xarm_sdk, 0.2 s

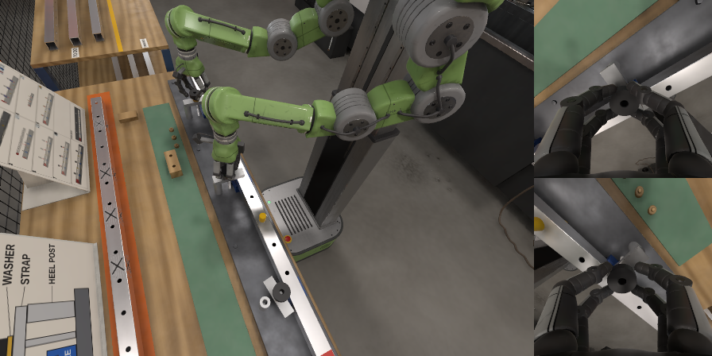R 435 -325 111, 0 0 -100, 74 -68 0, 31, tips 20 -22 145, 18 24 146, -18 19 145, -18 -22 146. L 435 58 108, 0 0 -100, -57 -82 0, 12, tips 24 12 143, 18 -16 145, -18 -13 144, -18 18 145. Base. Camera 560 503 752, -29 -48 -83, -91 41 8
right.set_servo_cartesian([434.8, -325.2, 110.6, 179.8, 0.1, 47.4])
right.set_gripper_position(206)
right.move_thumb(20.1, -22.3, 144.6)
right.move_index(18.4, 24.2, 145.7)
right.move_middle(-18.4, 18.8, 145.2)
right.move_ring(-18.4, -21.6, 145.5)
left.set_servo_cartesian([434.9, 58.4, 108.2, -179.9, 0.1, -34.9])
left.set_gripper_position(79)
left.move_thumb(23.9, 11.8, 143.3)
left.move_index(18.4, -16.0, 144.5)
left.move_middle(-18.4, -12.6, 144.5)
left.move_ring(-18.4, 17.7, 144.8)
base.move(0.0, 0.0, 0.0)

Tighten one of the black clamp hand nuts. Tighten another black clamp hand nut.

right.set_servo_cartesian([436.2, -325.2, 112.0, 179.9, 0.0, 71.2])
right.set_gripper_position(200)
right.move_thumb(19.1, -22.9, 145.5)
right.move_index(18.4, 23.8, 145.7)
right.move_middle(-18.4, 19.9, 145.8)
right.move_ring(-18.4, -21.4, 145.6)
left.set_servo_cartesian([433.9, 58.0, 111.6, -179.9, -0.2, -36.9])
left.set_gripper_position(4)
left.move_thumb(18.3, -11.1, 129.1)
left.move_index(18.4, 22.5, 120.0)
left.move_middle(-18.4, 24.0, 118.7)
left.move_ring(-18.4, -23.2, 119.2)
base.move(-0.1, 0.2, 0.0)
